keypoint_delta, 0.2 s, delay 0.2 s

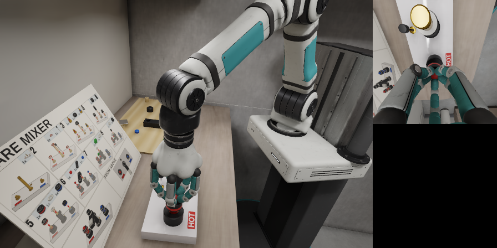R 0 389 365, 0 100 0, 43 0 -90, 14, tips 0 -14 146, 13 -4 147, 9 11 146, -10 13 146, -16 -5 147. Base. Camera 501, 3 48 88, 100 -7 0

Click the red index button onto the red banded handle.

R499497500507500488495500513t500507496i489503494m493492494r507491494l511503494 B500500500
